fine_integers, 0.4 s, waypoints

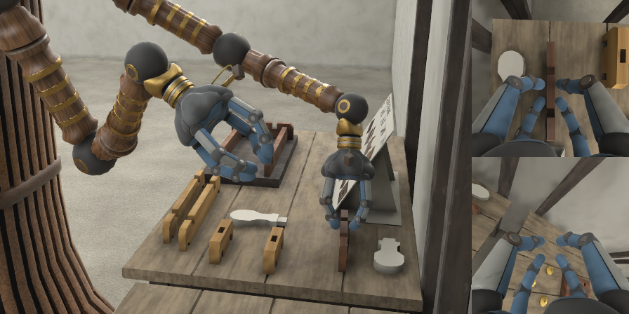R 680 -399 1122, 80 -21 -57, -25 -97 1, 40, tips 0 -30 179, 30 0 179, 0 30 178, -30 0 178. L 833 -41 850, 2 -42 -91, -68 -67 30, 40, tips 0 30 179, 29 0 179, 0 -29 179, -30 0 179. Base. Camera 883 -1448 1500, -21 92 -33, 97 22 0
68044,-39942,112179,26540,-3213,13942,3981,0,-2963,17864,2971,-10,17877,23,2977,17838,-2956,-31,17848,83307,-4063,84991,25460,-9879,2400,3951,0,2981,17886,2940,9,17853,-28,-2931,17875,-2988,-9,17893,0,0,0

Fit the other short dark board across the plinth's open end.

68058,-39915,112184,26679,-3181,13922,3974,0,-2875,17811,2924,62,17841,10,2936,17843,-2949,-17,17835,83283,-4431,83517,25475,-9879,2429,1891,0,1734,17887,1830,10,17859,-29,-1708,17883,-1758,-9,17895,12,4,-2
